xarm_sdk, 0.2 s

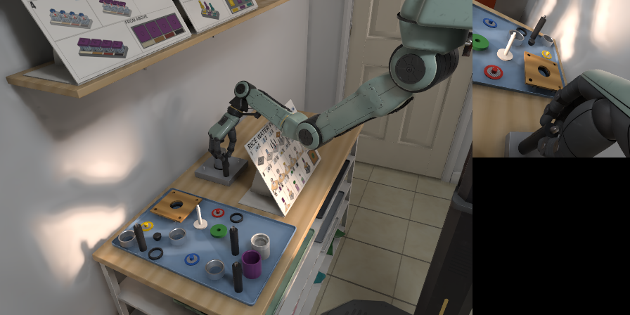R 721 -20 128, 0 0 -100, 38 92 0, 14, tips 19 39 148, 31 73 149, 7 73 150, -13 50 69. Base. Camera -70 902 877, 53 -66 -53, -80 -59 -6
arm.set_servo_cartesian([721.0, -20.4, 128.3, 179.8, -0.2, 157.5])
arm.set_gripper_position(106)
arm.move_thumb(19.2, 39.5, 148.1)
arm.move_index(31.4, 72.7, 149.5)
arm.move_middle(7.4, 73.1, 149.9)
arm.move_ring(-13.5, 50.1, 69.0)
base.move(0.0, 0.0, 0.0)

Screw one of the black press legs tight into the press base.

arm.set_servo_cartesian([721.0, -20.5, 127.5, 180.3, 0.0, 140.0])
arm.set_gripper_position(4)
arm.move_thumb(22.8, 64.5, 139.5)
arm.move_index(28.4, 60.7, 145.5)
arm.move_middle(7.0, 59.6, 144.2)
arm.move_ring(-13.5, 51.1, 67.0)
base.move(-0.1, 0.0, 0.0)
